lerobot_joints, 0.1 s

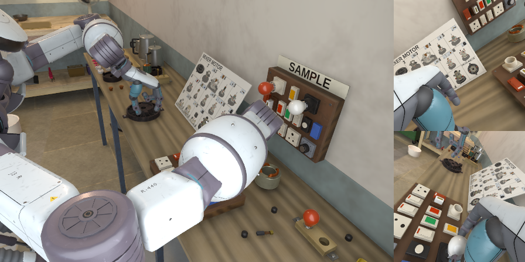R joints 141 66 -105 96 126 -67 -56, 717 -337 121, -1 -1 -100, 20 98 -1, 21, tips 21 29 153, 22 87 154, 9 54 83. L joints 135 38 -84 134 67 -97 94, 586 17 172, 0 0 -100, -100 -1 0, 31, tips 21 -23 153, 21 -93 155, 9 -55 93. Torso joints 303. Camera 314 -902 686, 39 74 -54, 90 -44 4
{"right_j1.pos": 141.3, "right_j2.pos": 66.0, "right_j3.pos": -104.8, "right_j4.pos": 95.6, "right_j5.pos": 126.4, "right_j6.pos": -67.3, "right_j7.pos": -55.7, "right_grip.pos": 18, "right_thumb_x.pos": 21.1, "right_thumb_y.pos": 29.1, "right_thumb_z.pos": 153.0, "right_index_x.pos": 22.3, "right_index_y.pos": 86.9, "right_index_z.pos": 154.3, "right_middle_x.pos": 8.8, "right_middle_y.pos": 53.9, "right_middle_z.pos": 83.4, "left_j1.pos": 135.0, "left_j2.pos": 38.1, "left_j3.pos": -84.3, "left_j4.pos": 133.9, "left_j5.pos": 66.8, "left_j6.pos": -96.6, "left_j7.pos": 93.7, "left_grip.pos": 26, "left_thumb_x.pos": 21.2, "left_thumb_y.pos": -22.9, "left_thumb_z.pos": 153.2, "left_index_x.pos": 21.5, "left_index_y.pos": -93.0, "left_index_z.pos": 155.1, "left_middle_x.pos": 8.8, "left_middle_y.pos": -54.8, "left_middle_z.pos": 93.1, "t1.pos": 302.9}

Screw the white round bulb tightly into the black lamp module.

{"right_j1.pos": 145.3, "right_j2.pos": 70.4, "right_j3.pos": -108.9, "right_j4.pos": 103.5, "right_j5.pos": 114.5, "right_j6.pos": -55.6, "right_j7.pos": -30.1, "right_grip.pos": 5, "right_thumb_x.pos": 24.0, "right_thumb_y.pos": 51.1, "right_thumb_z.pos": 146.9, "right_index_x.pos": 25.5, "right_index_y.pos": 64.2, "right_index_z.pos": 148.7, "right_middle_x.pos": 8.8, "right_middle_y.pos": 53.7, "right_middle_z.pos": 80.6, "left_j1.pos": 135.2, "left_j2.pos": 37.9, "left_j3.pos": -84.2, "left_j4.pos": 133.6, "left_j5.pos": 67.1, "left_j6.pos": -96.8, "left_j7.pos": 93.6, "left_grip.pos": 26, "left_thumb_x.pos": 21.0, "left_thumb_y.pos": -22.3, "left_thumb_z.pos": 153.1, "left_index_x.pos": 21.2, "left_index_y.pos": -93.1, "left_index_z.pos": 155.0, "left_middle_x.pos": 8.8, "left_middle_y.pos": -54.8, "left_middle_z.pos": 93.2, "t1.pos": 300.3}
